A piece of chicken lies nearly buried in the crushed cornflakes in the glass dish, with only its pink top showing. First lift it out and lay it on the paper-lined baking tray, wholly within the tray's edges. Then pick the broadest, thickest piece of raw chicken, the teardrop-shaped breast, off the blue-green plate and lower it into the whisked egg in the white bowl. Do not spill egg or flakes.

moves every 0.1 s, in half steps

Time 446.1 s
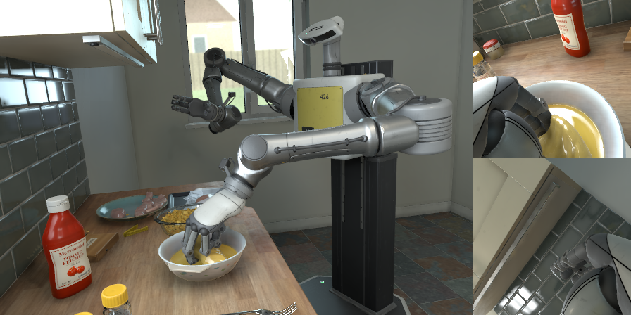C512 R461515552490489401405472513104t509490633i525612635m507613635r489613631e478475659 L476588420480597515570503571032t514478635i526431636m508430637r489456565e591527420

Lt500497499i500495500m499495499r500500503
Lt499506499i500484500m500484499r500501504
Lt499510499i500480499m500481499r500501505
Lt499509499i499483499m500484499
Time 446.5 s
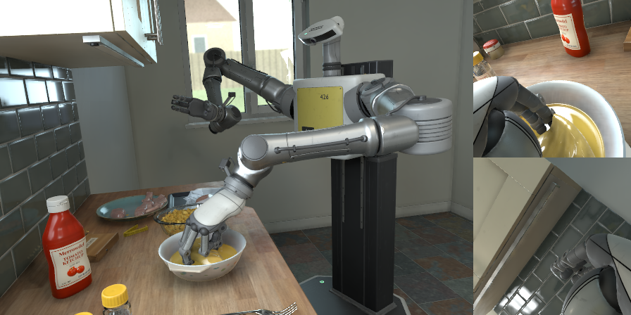C512 R461515553490489401405472513104t509490633i525612635m507613635r489613631e478475659 L476588420480597515570503571053t513484634i526416636m507415636r489457570e591527420

Li499491499m500492499
Lt500502500i500498500m500498500
Li500501500
hold
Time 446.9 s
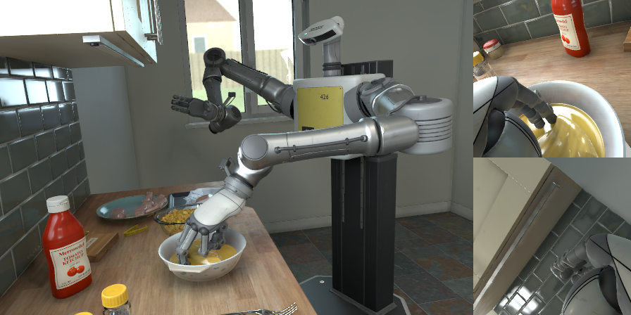C512 R461515553490489401405472513104t509490633i525612635m507613635r489613631e478475659 L476588420480597515570503571067t512490634i526407636m507408635r489457571e591527420

Li500501500
hold
hold
hold
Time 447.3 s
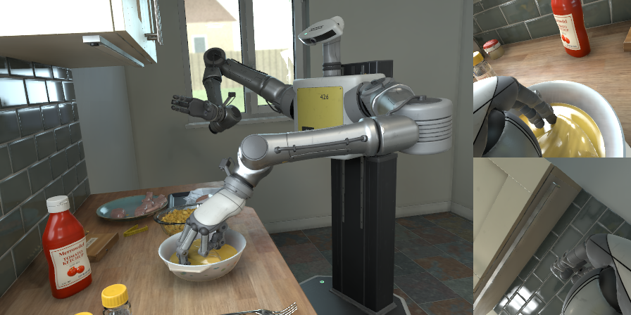C512 R461515553490489401405472513104t509490633i525612635m507613635r489613631e478475659 L476588420480597515570503571066t512490634i526408636m507408636r489457571e591527420

hold
hold
hold
hold
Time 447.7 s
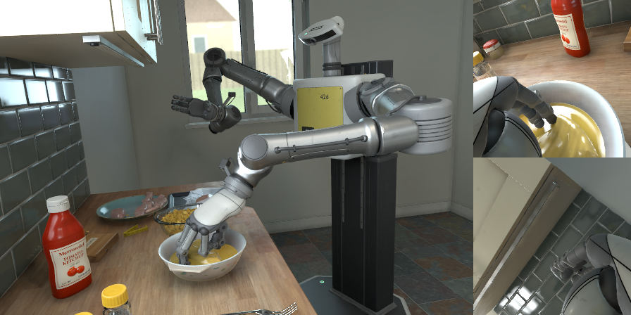C512 R461515553490489401405472513104t509490633i525612635m507613635r489613631e478475659 L476588420480597515570503571066t512490634i526408636m507408636r489457571e591527420

hold
L502496501
L502490501
L502482501
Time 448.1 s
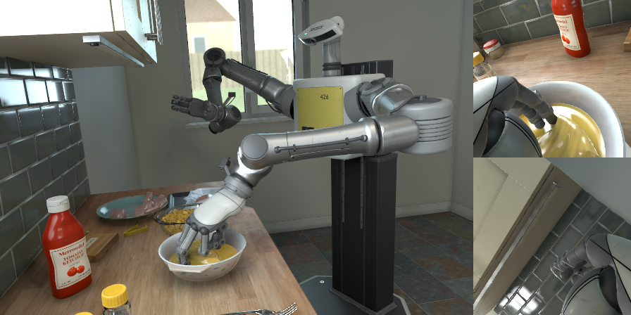C512 R461515553490489401405472513104t509490633i525612635m507613635r489613631e478475659 L476588420480597515570503571066t512490634i526408636m507408636r489457571e591526420

L502472501
L502460501502498501500
L504448502502496505500
L505440502505492509500
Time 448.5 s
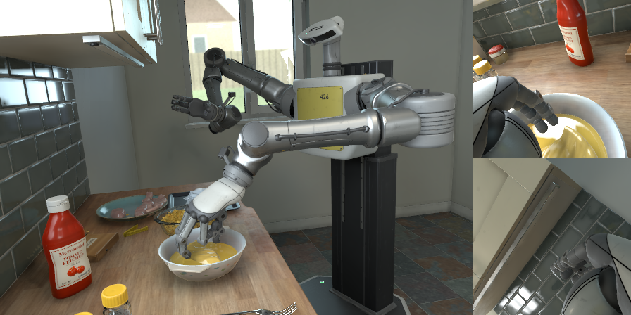C512 R461515552490489401405472513104t509490633i525612635m507613635r489613631e478475659 L476580420479596515569504572066t512490634i526408636m507408636r489457571e592523420

L515438500509488515500
L527442499513484519500
L544454500516482524500
L556464501517480527500
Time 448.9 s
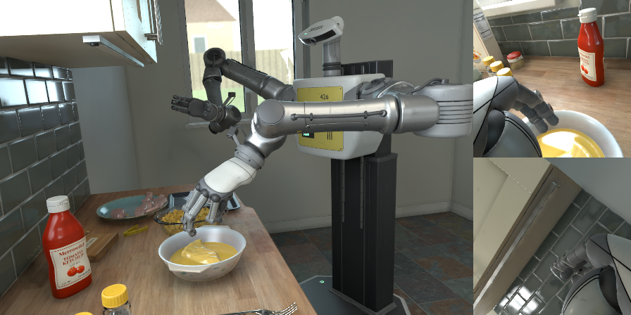C512 R461515553490489401405472513104t509490633i525612635m507613635r489613631e478475659 L481569420464591520560506579066t512490634i526408636m507408636r489457571e601519419

L565470500517480527500
L568474499517480525500
L569476502517480525500
L569476502518480528500
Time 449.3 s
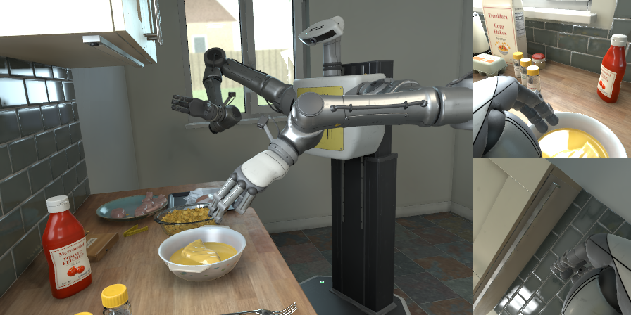C512 R461515552490489401405472513104t509490633i525612635m507613635r489613631e478475659 L493563420445580523547506588066t512490634i526408636m507408636r489457571e619517419

L569476502518480528500
L567478501517480525500
L565480502516480524500
L556482503515482522500
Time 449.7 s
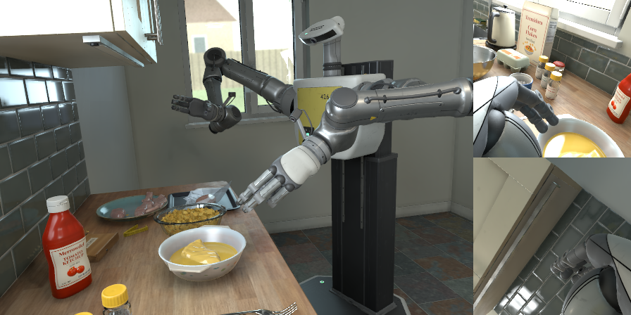C512 R461515552490489401405472513104t509490633i525612635m507613635r489613631e478475659 L506558420428565523532503595066t512490634i526408636m507408636r489457571e636513422

L540486502512488516500
L525490502507492510500
hold
hold
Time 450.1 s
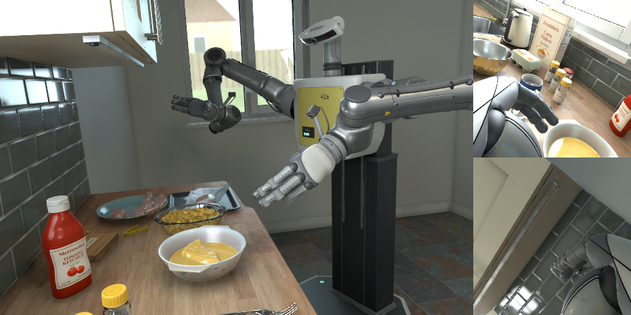C512 R461515552490489401405472513104t509490633i525612635m507613635r489613631e478475659 L512556420421558521526500597066t512490634i526408636m507408636r489457571e642510424

L500500500500500500500
L502498501
hold
hold
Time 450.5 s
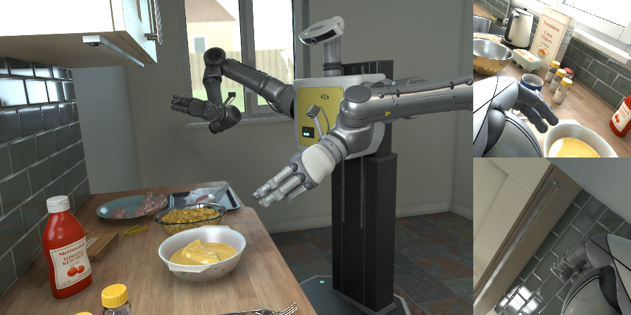C512 R461515552490489401405472513104t509490633i525612635m507613635r489613631e478475659 L512556420421558521526500597066t512490634i526408636m507408636r489457571e642510424

hold
hold
hold
hold
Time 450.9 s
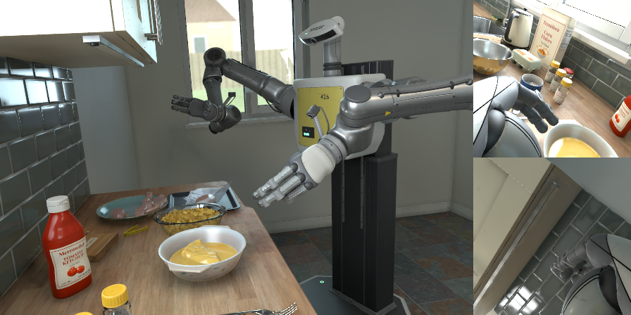C512 R461515552490489401405472513104t509490633i525612635m507613635r489613631e478475659 L512556420421558521526500597066t512490634i526408636m507408636r489457571e642510424

hold
hold
hold
hold
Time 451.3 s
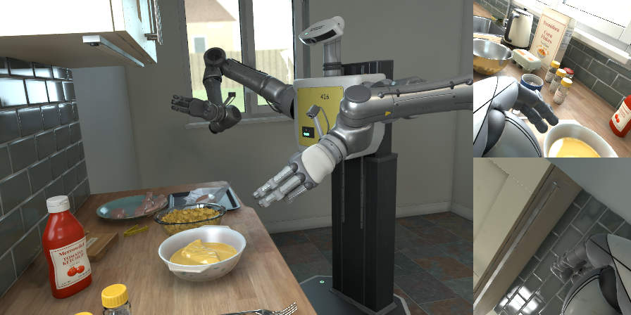C512 R461515552490489401405472513104t509490633i525612635m507613635r489613631e478475659 L512556420421558521526500597066t512490634i526408636m507408636r489457571e642510424

hold
hold
hold
hold
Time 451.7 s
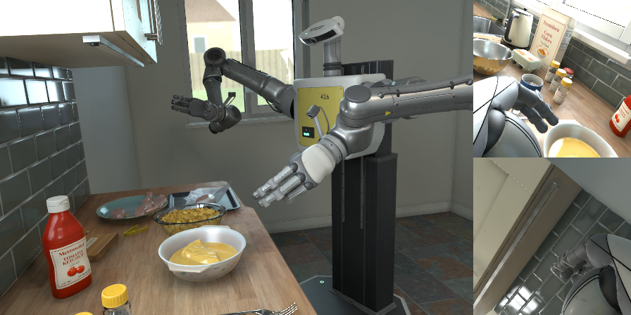C512 R461515552490489401405472513104t509490633i525612635m507613635r489613631e478475659 L512556420421558521526500597066t512490634i526408636m507408636r489457571e642510424

done
